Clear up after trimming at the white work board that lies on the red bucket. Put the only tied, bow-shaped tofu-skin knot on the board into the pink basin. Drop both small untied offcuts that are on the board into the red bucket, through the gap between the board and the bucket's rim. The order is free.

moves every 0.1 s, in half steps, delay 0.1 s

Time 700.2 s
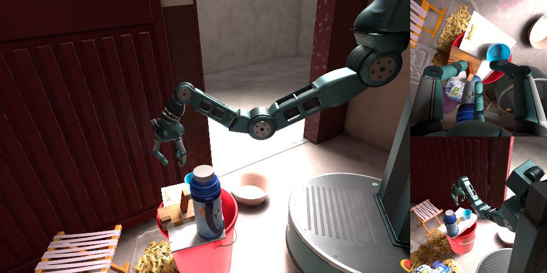C527 R462617433501600498597500523050t500467653i528516652m471517653e538587431

R450460514
R466472509
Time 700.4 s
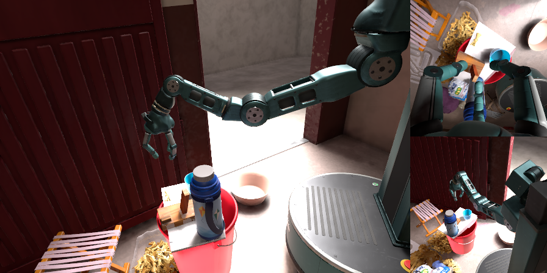C527 R455611435501600498597499522050t500467653i528516652m471517653e533575432

R481486504
R492496502
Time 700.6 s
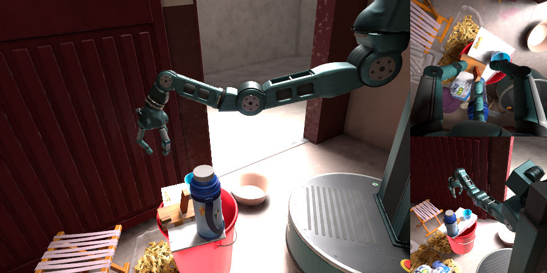C527 R451608436501600498598500522050t500467653i528516652m471517653e531567432

hold
hold
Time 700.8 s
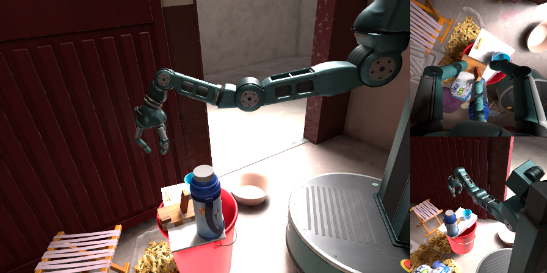C527 R450607436501600498598500522050t500467653i528516652m471517653e531565433

hold
hold
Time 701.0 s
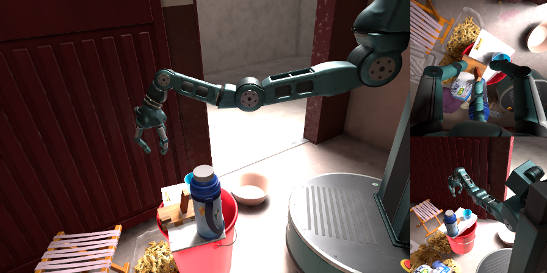C527 R450607436500600498598500522050t500467653i528516652m471517653e531565433

R500506500e500504500
R500520500e498516501
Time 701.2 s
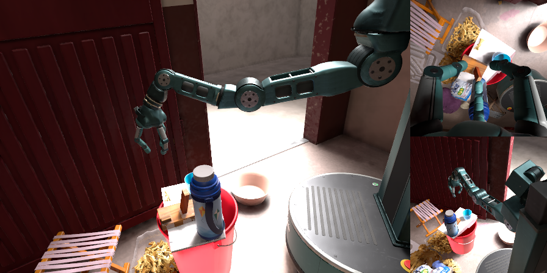C527 R450607436500600498598500522050t500467653i528516652m471517653e531565433

R500536500e498532501
R500546500e500542500
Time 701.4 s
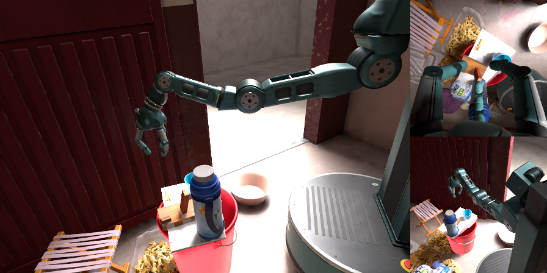C527 R450610436500600498598500522050t500467653i528516652m471517653e531567433

R500546500e500542500
R500542500e500538500
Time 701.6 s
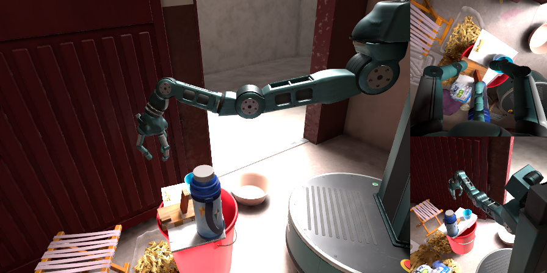C527 R450615436500600498598500522050t500467653i528516652m471517653e531571433

R500534500e500534500
R500530500e500532500
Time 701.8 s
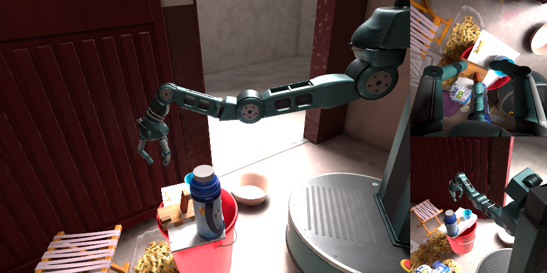C527 R450620436500600498598500522050t500467653i528516652m471517653e531575433

R500530500e500532500
R500530500e500532500
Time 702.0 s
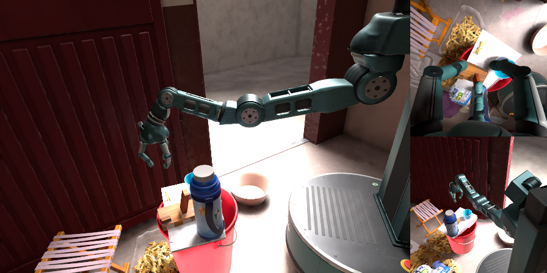C527 R450623436500600498598500522050t500467653i528516652m471517653e531579433

R500534500e500534500
R500536500e500534500
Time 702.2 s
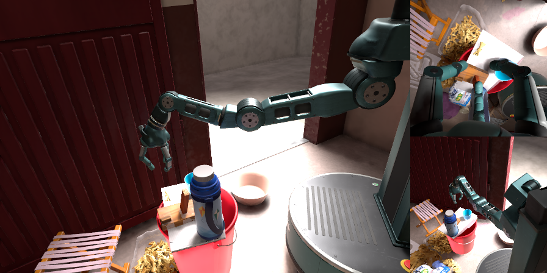C527 R450626436500600498598500522050t500467653i528516652m471517653e531582433

R502532499e498534501
R500530500e498532501
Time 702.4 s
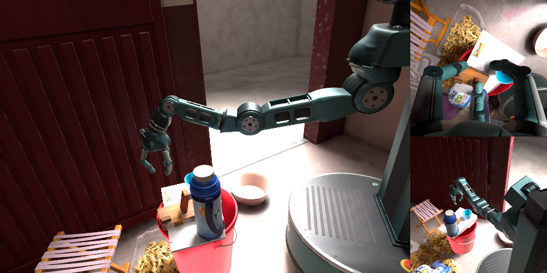C527 R450630436500600498598500522050t500467653i528516652m471517653e531586433

R500534500e498534501
R500536500e500536500
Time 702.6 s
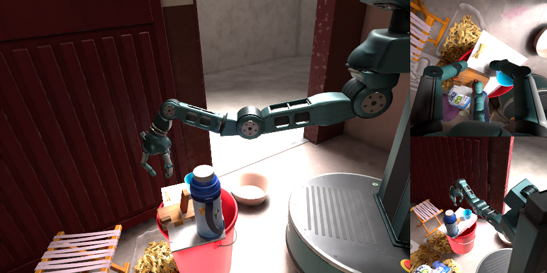C527 R450633436500600498598500522050t500467653i528516652m471517653e531589433

R500536500e500536500
R500530500e498532501
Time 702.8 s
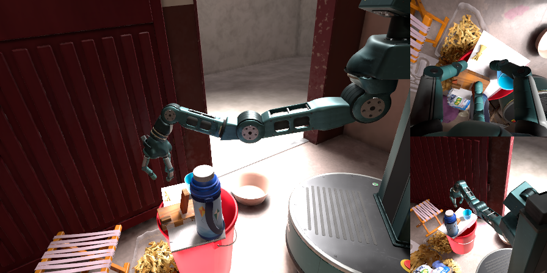C527 R450637436500600498598500522050t500467653i528516652m471517653e531593433

R500520500e498526501
hold
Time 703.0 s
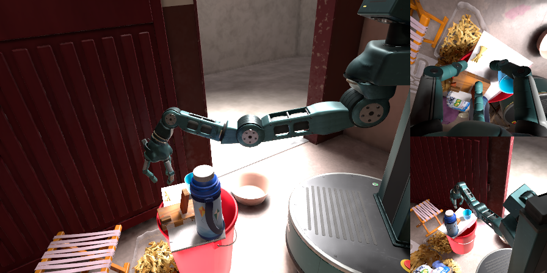C527 R450640436500600498598500522050t500467653i528516652m471517653e531597433

hold
hold
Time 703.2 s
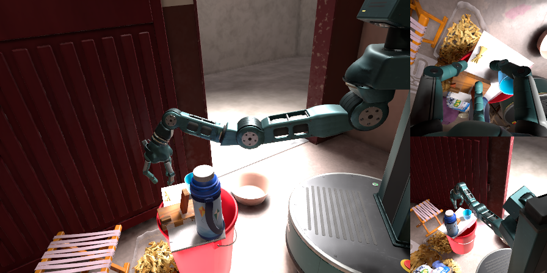C527 R450641436500600498598500522050t500467653i528516652m471517653e531599433

hold
hold
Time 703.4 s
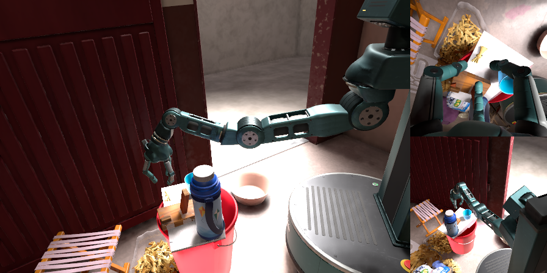C527 R450641436500600498598500522050t500467653i528516652m471517653e531598433

R501522502500502500500
R503544501
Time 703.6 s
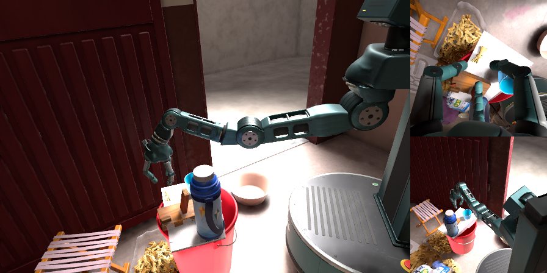C527 R450641436500600498598500522050t500467653i528516652m471517653e531598433

R504562502503504501500
R502566503503506501500
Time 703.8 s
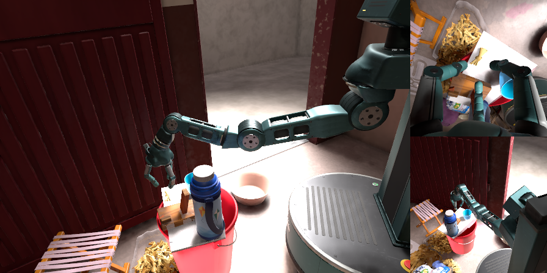C527 R450647437500600498598500521050t500467653i528516652m471517653e531601432

R502564503503506501500
R501554502
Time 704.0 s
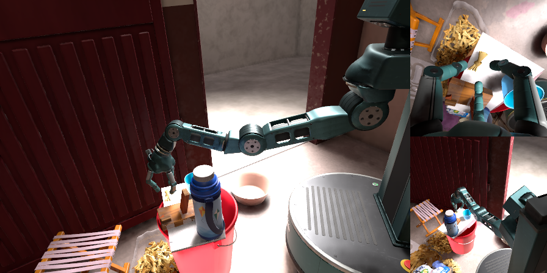C527 R451654437500600500598500519050t500467653i528516652m471517653e532605432

R500538500
R501526502
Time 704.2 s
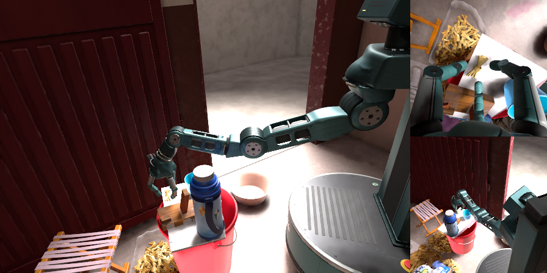C527 R451659437500600500598500518050t500467653i528516652m471517653e533608432

R501512502
hold
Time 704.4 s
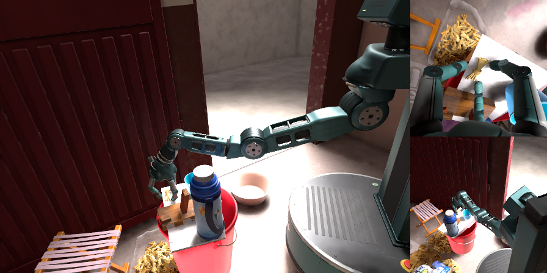C527 R451661437500600500598500518050t500467653i528516652m471517653e533609432

R500502500
Rt500503500i498499500m503498500
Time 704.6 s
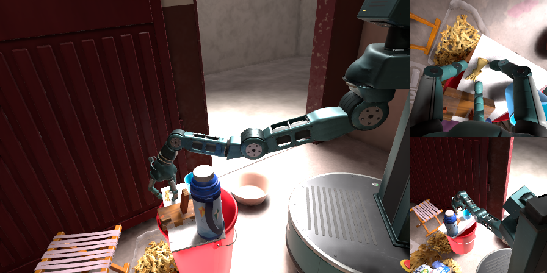C527 R451661437500600500598500518050t500467653i528516652m471517653e534609432

Rt500509500i493496500m507496500
Rt500512500i490494500m511494500
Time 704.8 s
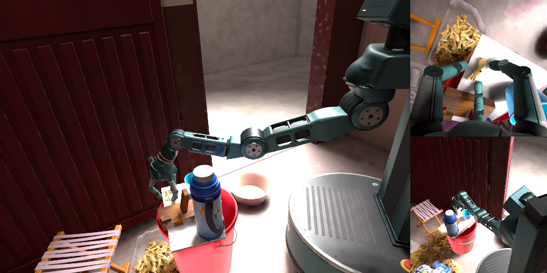C527 R451661437500600500598500518048t500468653i528516652m472516653e534609432

Rt500512500i490494500m511494500
Rt500512500i490494500m511494500
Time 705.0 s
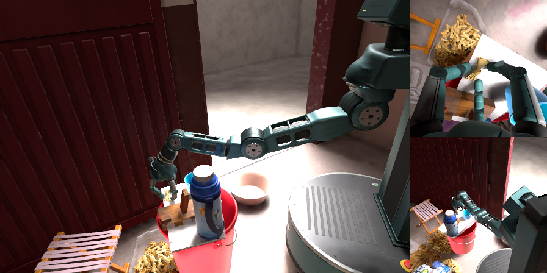C527 R451661437500600500598500518033t500476653i522512652m478513653e533609432

Rt500511500i490494500m511494500
Rt500502498i497499498m503498498
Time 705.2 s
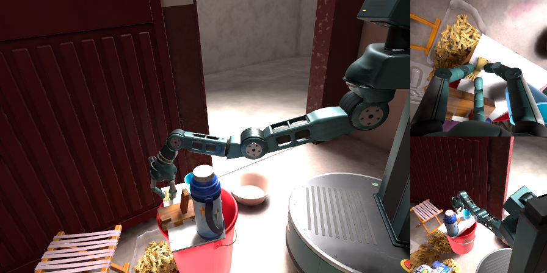C527 R451661437500600500598500518023t500481654i517510653m483510653e533609432

Rt500502497
Rm500500497
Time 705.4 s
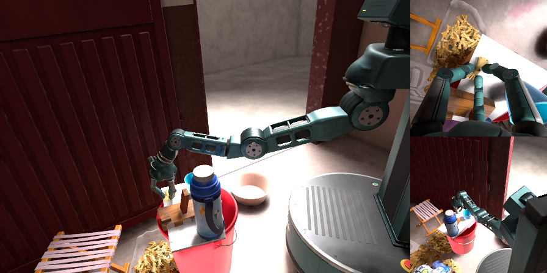C527 R451661437499600500598501518019t500480654i515509652m485508653e533609432

R500496500i500500499
R500486500
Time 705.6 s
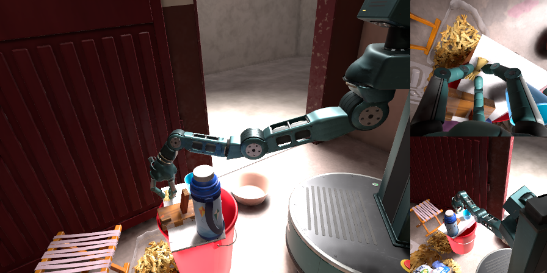C527 R451661437500600500598500518020t500480652i515509651m485509651e534609432

R500474500
R500466500
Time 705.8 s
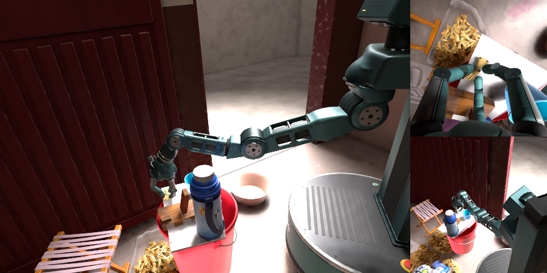C527 R451659437500600500598500518020t500480652i515509651m485509651e533609432

R500462500
R500462500
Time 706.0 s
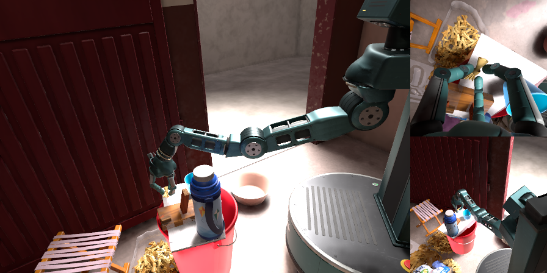C527 R451656437500600500598500518020t500480652i515509651m485509651e533608432

R500474500
hold
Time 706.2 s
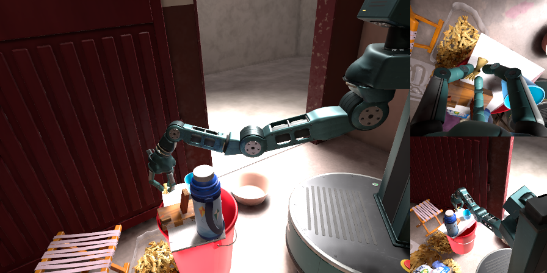C527 R451652437499600500598501518020t500481652i515509651m485509651e533607432

hold
hold
R503484524500506500500
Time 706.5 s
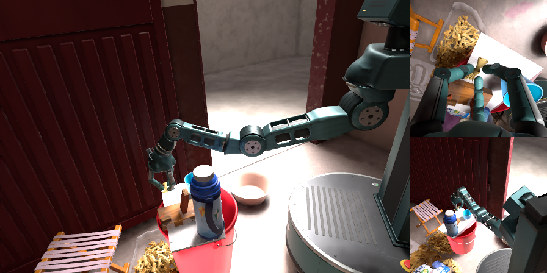C527 R451651437500600500598500518020t500481652i515509651m485509651e533606432

R505470551499510498500
R512474579499516498500
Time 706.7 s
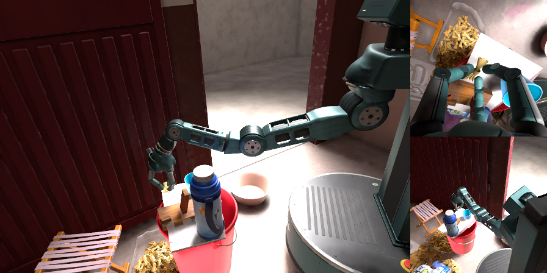C527 R451650439500600500599500516020t500481652i515509651m485509651e533606433

R520490595499520498500
R531508603499522498500
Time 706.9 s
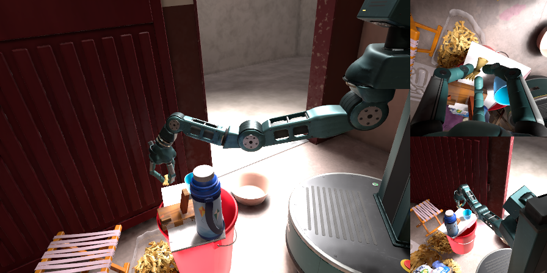C527 R452647447500600500599500511020t500481652i515509651m485509651e533603437

R541516601499522498500
R554528591500520500500
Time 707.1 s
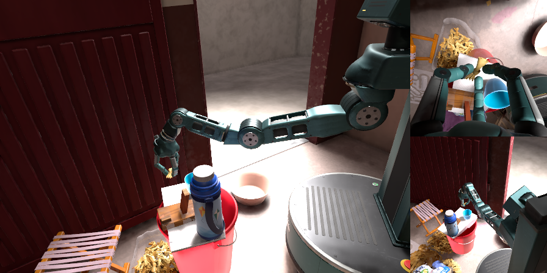C527 R455647458501600499600499503020t500481652i515509651m485509651e534605442

R561536583500520500500
R569544573499520498500
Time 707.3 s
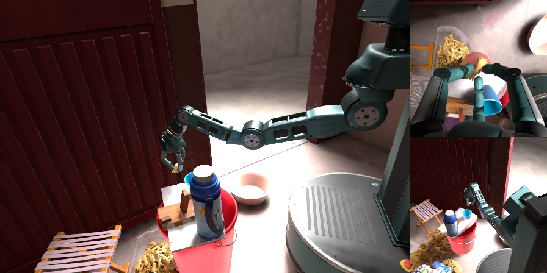C527 R460650468501600499600499495020t500481652i515509651m485509651e538611447

R574546565499518498500
R578552561502518499500
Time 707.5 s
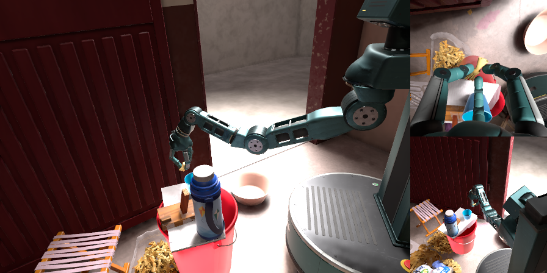C527 R467655476501600498599499488020t500481652i515509651m485509651e542618451

R578556556502518499500
R578558553502518499500
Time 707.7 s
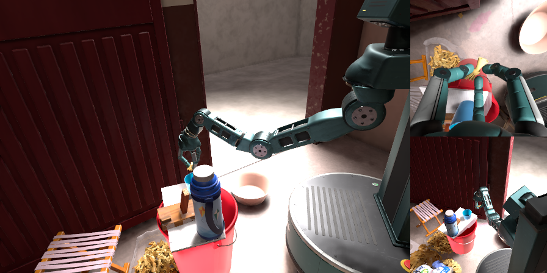C527 R476660482501600498598499481020t500481652i515509651m485509651e548626453

R579558551502518499500
R581560550502518499500
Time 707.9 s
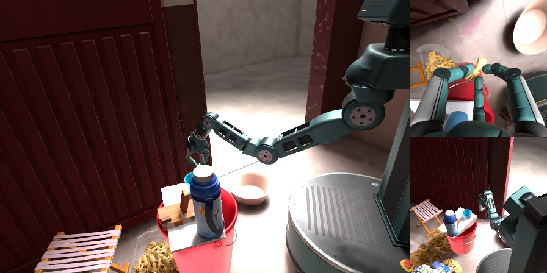C527 R484666488501600499597499475020t500481652i515509651m485509651e554633454

R579562546500518500500
R579562546500518500500
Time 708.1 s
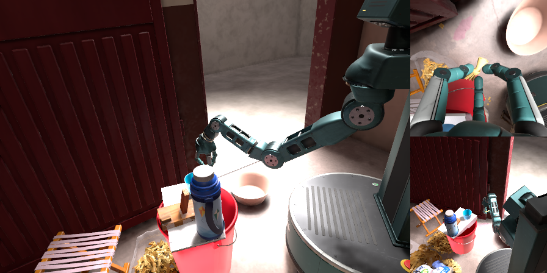C527 R493672493501600499595499468020t500481652i515509651m485509651e561639455

R580560545502518499500
R580560545502520499500
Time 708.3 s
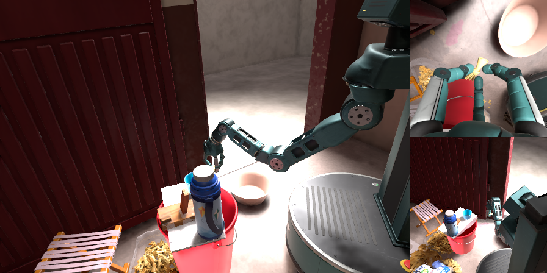C527 R501679498500600499592499462020t500481652i515509651m485509651e567644456

R582562544500520500500
R579560544500520500500
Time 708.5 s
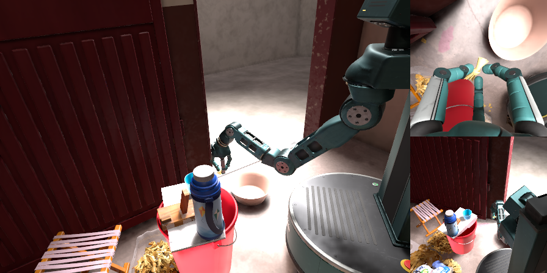C527 R510686503500600500589499455020t500481652i515509651m485509651e573649455

R581560542502522499500
R581560542502522499500
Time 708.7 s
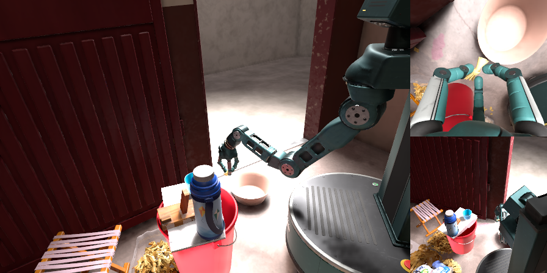C527 R518692508500600499586500449020t500481652i515509651m485509651e579652455

R581560542502522499500
R572556539500522500500
